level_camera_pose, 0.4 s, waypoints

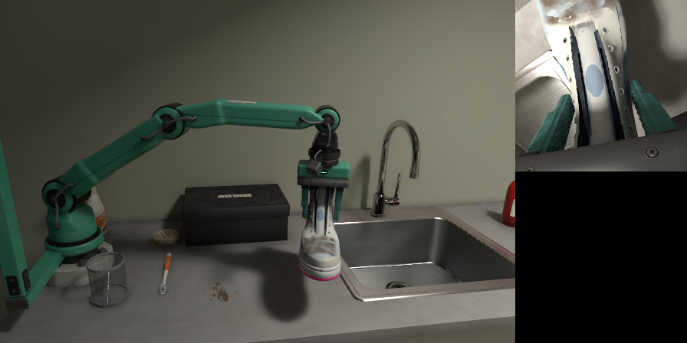R 147 342 776, 0 100 0, -98 0 18, 60. Camera 542, 0 30 95, 100 0 0
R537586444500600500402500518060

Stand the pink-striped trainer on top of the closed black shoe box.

R536581446500600500402500518051
